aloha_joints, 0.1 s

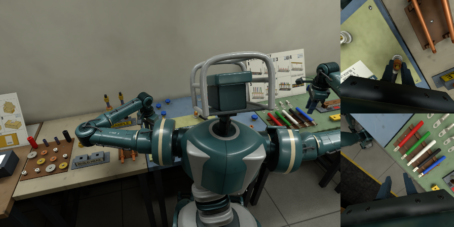R joints 144 80 -123 101 -78 108 -58, 373 -450 185, 1 0 -100, 98 -20 1, 33. L joints 90 90 -84 134 94 -94 19, 298 343 62, 0 0 -100, 43 90 0, 21. Torso joints 270. Base. Camera -497 92 822, 78 13 -62, 12 -99 -6
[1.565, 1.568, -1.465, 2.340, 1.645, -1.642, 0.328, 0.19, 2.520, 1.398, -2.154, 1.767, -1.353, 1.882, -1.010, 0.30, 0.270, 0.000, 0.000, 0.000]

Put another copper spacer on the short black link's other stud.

[1.553, 1.570, -1.474, 2.342, 1.631, -1.627, 0.327, 0.10, 2.520, 1.398, -2.154, 1.767, -1.353, 1.882, -1.010, 0.30, 0.270, 0.000, 0.000, 0.000]
